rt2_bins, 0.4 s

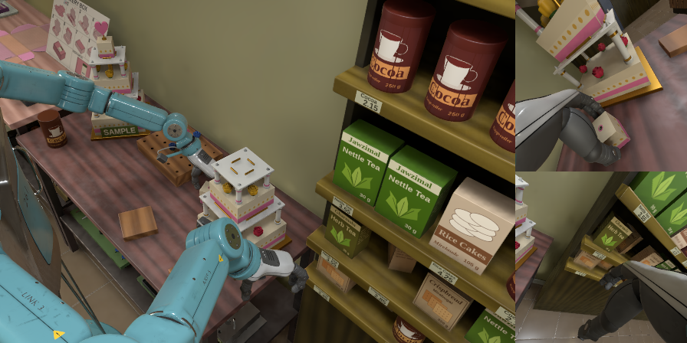R 500 -330 268, 0 0 -100, 98 -17 0, 80, tips 15 -1 125, 21 94 126, 4 94 125. L 572 169 48, -1 0 -100, -67 75 1, 63, tips 15 -8 124, 24 -86 125, 6 -86 126. Base. Camera 247 -720 1007, 35 64 -68, 89 -46 3

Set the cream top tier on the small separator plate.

0 128 128 128 128 128 128 42 128 128 128 128 128 128 128 128 128 128 128 121 128 128 128 97 128 127 128 128 129 128 128 129 128 128 128 128
